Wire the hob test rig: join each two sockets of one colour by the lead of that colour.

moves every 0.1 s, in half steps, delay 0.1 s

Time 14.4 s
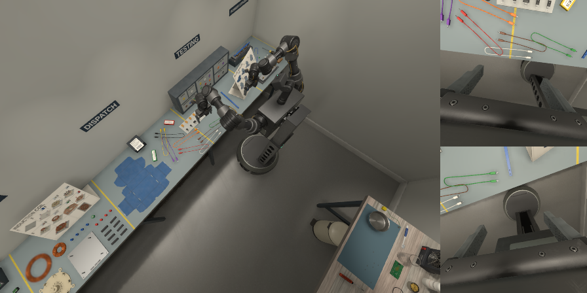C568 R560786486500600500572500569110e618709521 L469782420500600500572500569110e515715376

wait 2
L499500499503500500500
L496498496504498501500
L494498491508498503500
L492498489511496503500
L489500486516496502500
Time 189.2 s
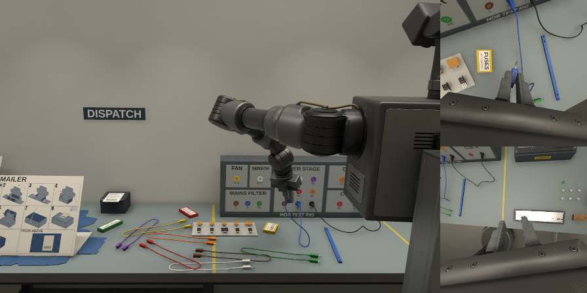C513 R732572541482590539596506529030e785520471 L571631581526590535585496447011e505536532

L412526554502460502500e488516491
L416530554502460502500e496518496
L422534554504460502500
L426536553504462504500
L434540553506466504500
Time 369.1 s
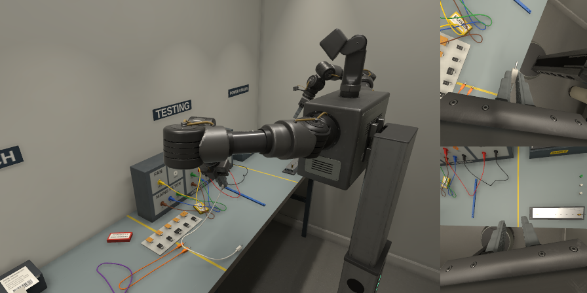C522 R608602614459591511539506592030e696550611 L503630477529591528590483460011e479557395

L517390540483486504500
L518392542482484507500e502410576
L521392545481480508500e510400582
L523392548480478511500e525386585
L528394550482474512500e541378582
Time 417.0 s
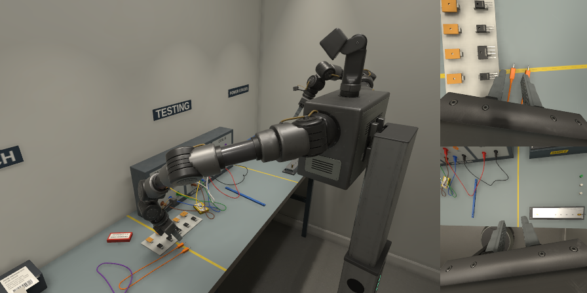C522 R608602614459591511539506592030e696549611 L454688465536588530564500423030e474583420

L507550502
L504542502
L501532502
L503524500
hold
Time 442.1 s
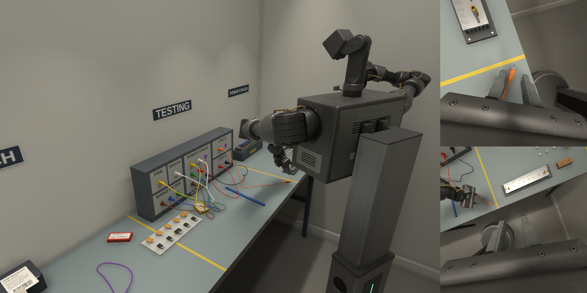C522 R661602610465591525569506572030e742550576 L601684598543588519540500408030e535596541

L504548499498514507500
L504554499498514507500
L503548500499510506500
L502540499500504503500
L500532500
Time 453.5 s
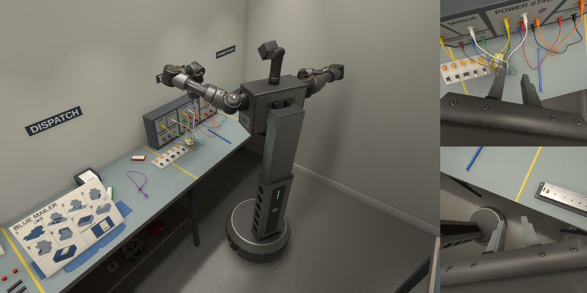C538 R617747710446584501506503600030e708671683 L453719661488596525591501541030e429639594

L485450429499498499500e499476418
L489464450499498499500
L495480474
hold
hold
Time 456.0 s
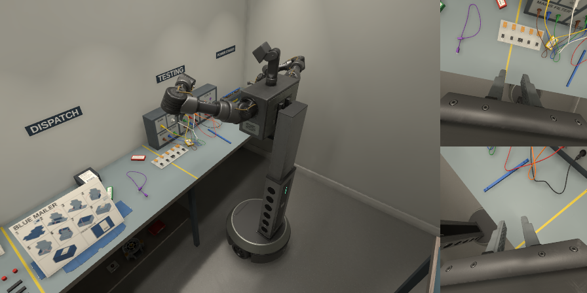C538 R553746712451584476460503592030e647671729 L434708577478596517561500579030e447635505

B500500580
B500500584
B500500585
B500500587
B500500588
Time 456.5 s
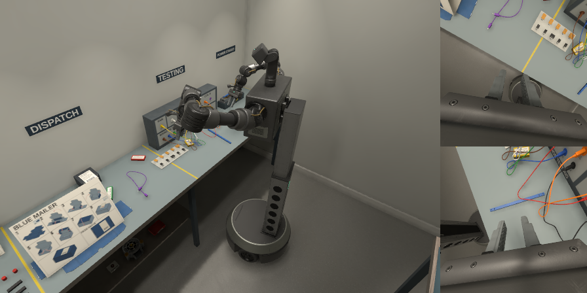C538 R516746698461584463435503576030e600671742 L442708534473596510535500594030e476635469

B500500590
R500498497 L501500499 B500500590
B500500590
B500500591
B500500589
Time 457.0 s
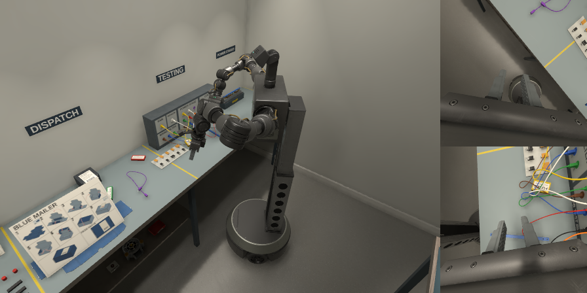C538 R482746670475584452414503551030e547670739 L464708491472596501504500600030e517635441

B500500588
R501500501 B500500586
B500500584
B500500583
B500500579
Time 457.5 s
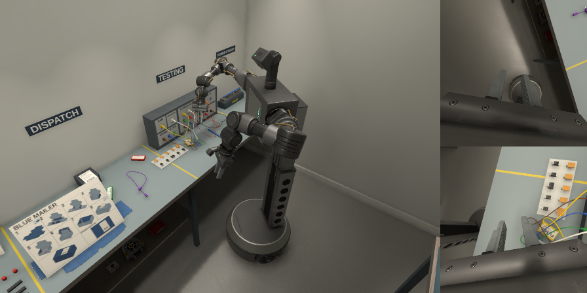C538 R459746634491584447402503521030e499670720 L499708459473596492472500596030e565635427

B500500576
B500500574
B500500570
B500500567
B500500563
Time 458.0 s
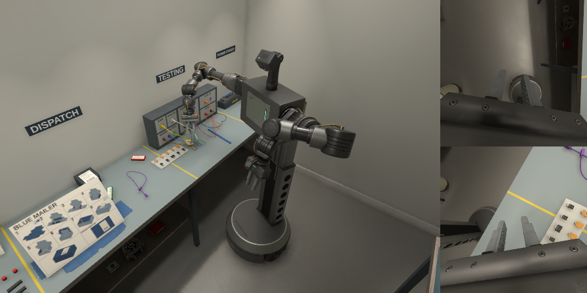C538 R449746598506584446400503494030e464670692 L535708441476596485447500585030e607635428

L499500501 B500500558
R500500503 B500500553
B500500549
B500500544
B500500539
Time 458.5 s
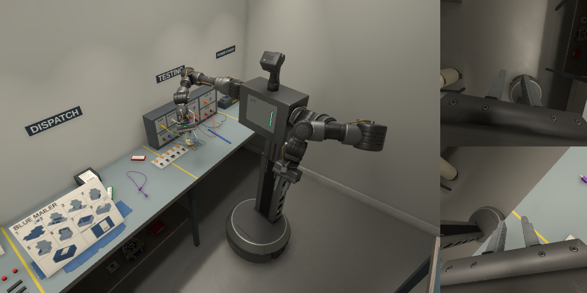C538 R448746571517584449404503473030e444671666 L565708434480596480430500572030e638635437

B500500534
B500500528
L497498500 B500500523
B500500517
R498500504 L496500501500502500500 B500500512
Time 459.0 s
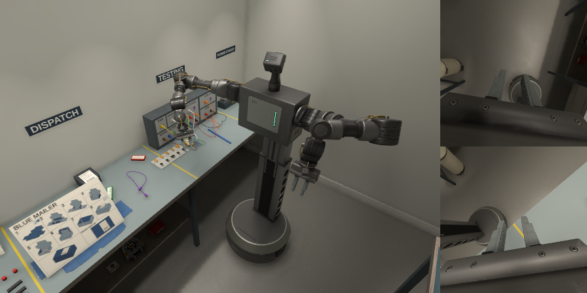C538 R450746555523584451408503462030e434671649 L582708433482596478422500563030e654635445

L499500501
B504500502
B515500500
B530500500
B543500499
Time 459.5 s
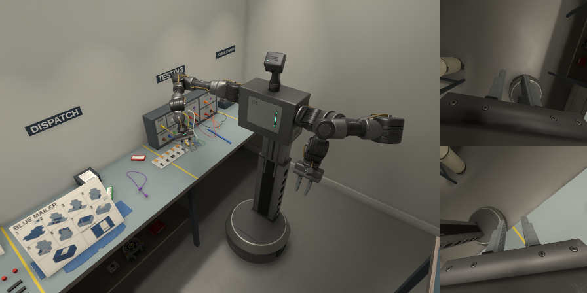C538 R450746551524584451409503460030e432671644 L585707433482596477421500562030e656635445

B553500500
B560500500
B562500500
B558500500
L506498506500500500500 B552500500
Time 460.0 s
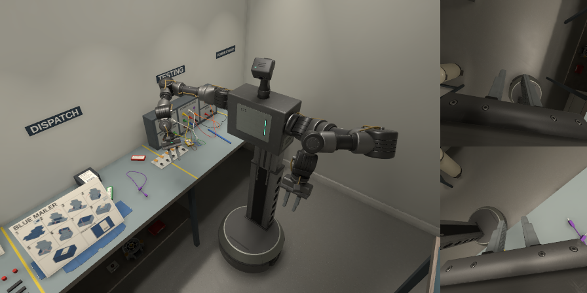C538 R431747529524584452409503460030e414671623 L565708410483596478421500562030e638635424

B541500500
B529500500
B515500500
hold
hold
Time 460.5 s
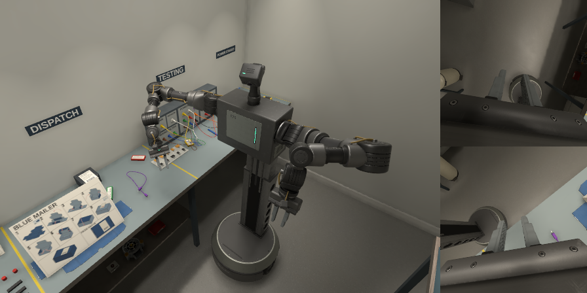C538 R418747514525584452409504460030e401671608 L553708395483596478421500562030e625635409

hold
hold
hold
R482512501501498499500
R466522510501496499500
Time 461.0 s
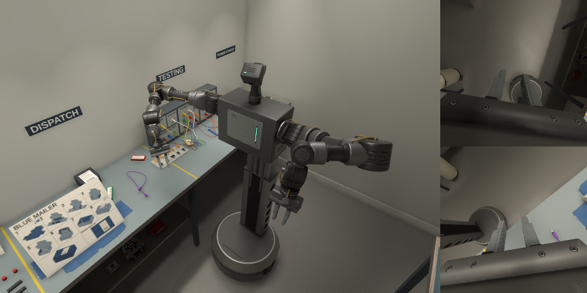C538 R419746515524584452409503460030e402671608 L554708396483596478421500562030e626635409

R446536521503492500500
R427546528503490500500
R413556530503488500500
R404562530503486500500
R404566530503486503500
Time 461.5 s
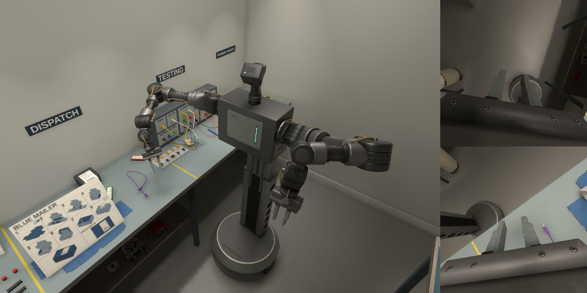C538 R405755520528585455412504453030e401673607 L554708396483596478421500562030e626635409

R404568530501486507500e483510456
R410572530500484508500
R417580529503480509500
R434590524504478507500
R454594516504476507500
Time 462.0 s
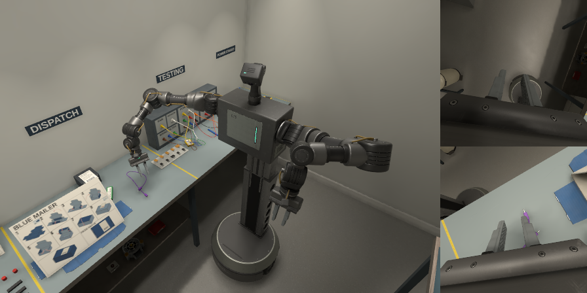C538 R382773527531586460419502441030e397677595 L554708396483596478421500562030e626635409

R473580509503478506500
R486558505501484504500
R496530504
R500512503501498501500
hold
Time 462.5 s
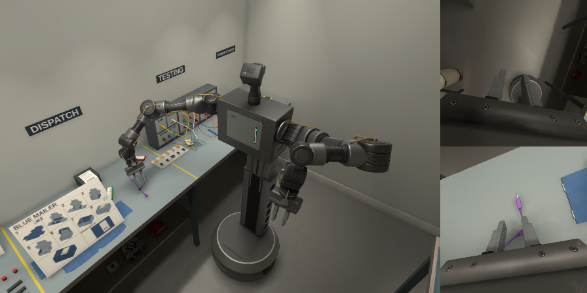C538 R375790530534588467429500429030e396687580 L553708396483596478421500562030e626635409

hold
hold
hold
R505510487
R512522475
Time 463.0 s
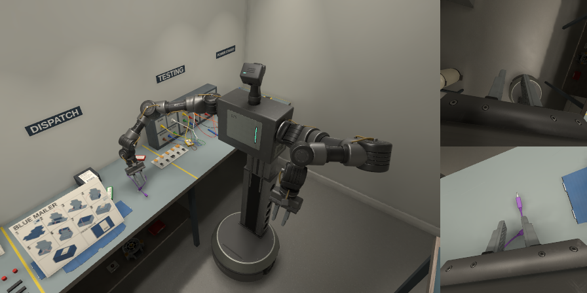C538 R375790530533588467429501429030e396687580 L554708396483596478421500562030e626635409

R521538458500498500500
R524546450
R523550448
R518550461
R510544479499498501500
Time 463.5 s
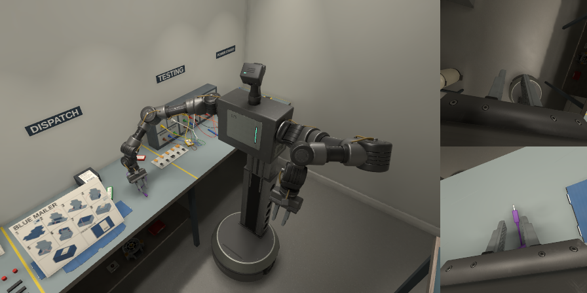C538 R379799520534588468430501429030e397694572 L554708396483596478421500562030e626635409

R506536492
R501522501
hold
hold
hold
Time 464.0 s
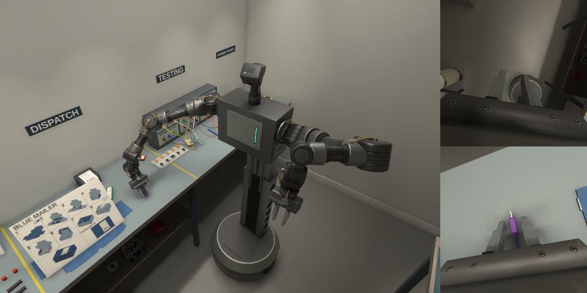C538 R381807517534588467431500428030e398700567 L554708396483596478421500562030e626635409

R499482501
R497462503
R494442503
R496434504
R496438504e490448521
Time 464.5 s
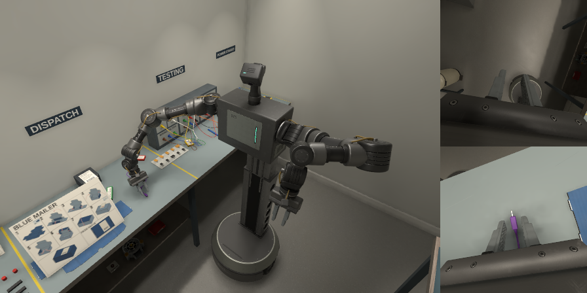C538 R380799518533588467431500428030e397695570 L554708396483596478421500562030e626635409

R498450504
R499470501
hold
hold
hold
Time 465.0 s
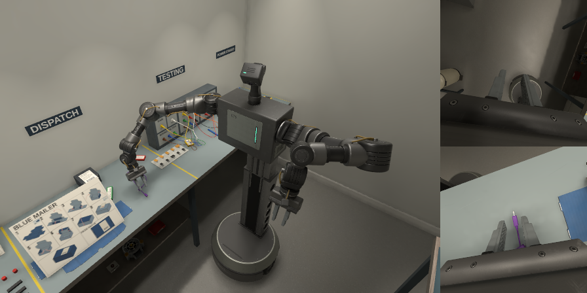C538 R379790518534588467431500428030e395687574 L554708396483596478421500562030e626635409

hold
R501512499
R503528500
R504544499
R504554499
R504552496
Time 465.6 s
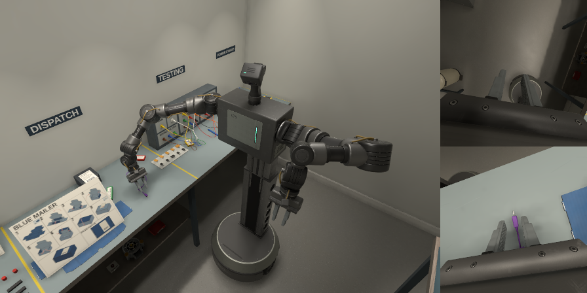C538 R380795518534588468431500428030e396690572 L554708396483596478421500562030e626635409

R503546497
R501536499
R503530500
R503516500
R501506499
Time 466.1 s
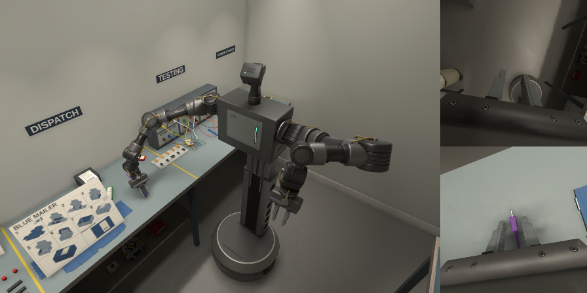C538 R381806518534588467431500428030e398699568 L554708396483596478421500562030e626635409

hold
hold
R499498501497500497500
R497498503494500494500
R497498503492500491500
R497498503492500491500
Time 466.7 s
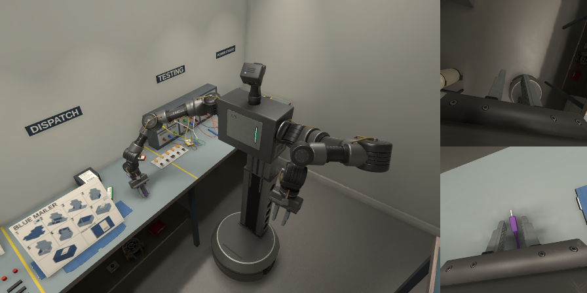C538 R381806518535587466431500428030e399700567 L554708396483596478421500562030e626635409

R497498503492500491500
R499498501493500493500
R500498500494500494500
hold
hold
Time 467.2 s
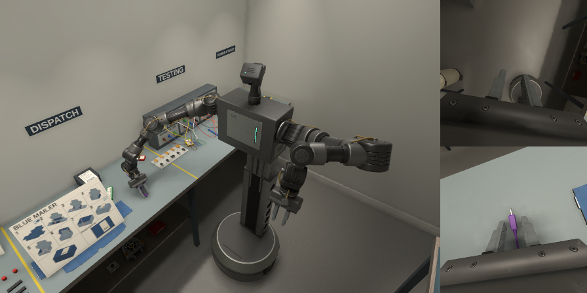C538 R380806518541582461431500428030e400703567 L554708396483596478421500562030e626635409

hold
hold
R500500500500500500470
hold
hold
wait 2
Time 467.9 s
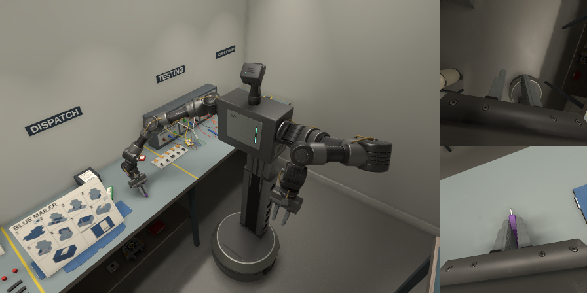C538 R380806518541582460431500428011e400704567 L554708396483596478421500562030e626635409

hold
R500498500
R500482500
R499460501
R496430507501498499500
R494406511500496497500
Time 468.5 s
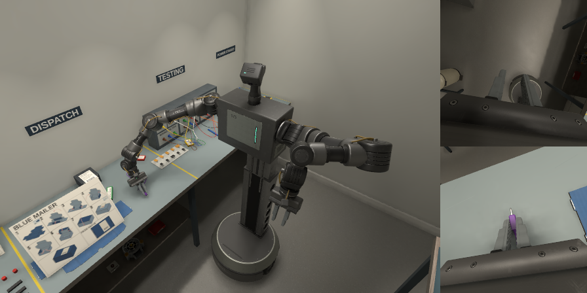C538 R380801518541582460431500428011e399701569 L554708396483596478421500562030e626635409

R491390517500494497500
R491384520499492496500
R492382518500492494500
R495380515497494494500
R500376511496496496500
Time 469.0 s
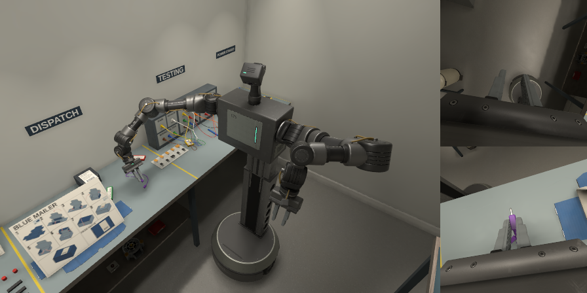C538 R378774522545581462434502425011e395682577 L554708396483596478421500562030e626635409

R505376511496496496500e503442538
R508378509494496494500
R511378506492498494500
R514378503490500493500
R517378503490502493500
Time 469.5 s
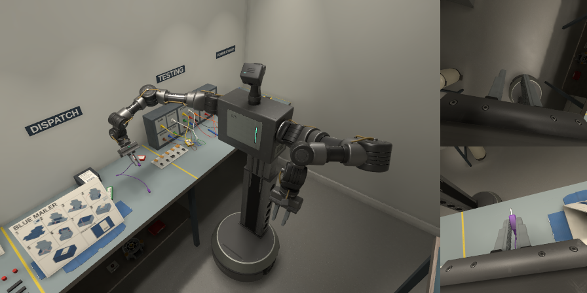C538 R379743525549577459436500423011e396667587 L554708396483596478421500562030e626635409

R521378502490502493500
R527378502487502493500e517456541
R532380502486502491500
R541380502485500487500
R548384504486500486500
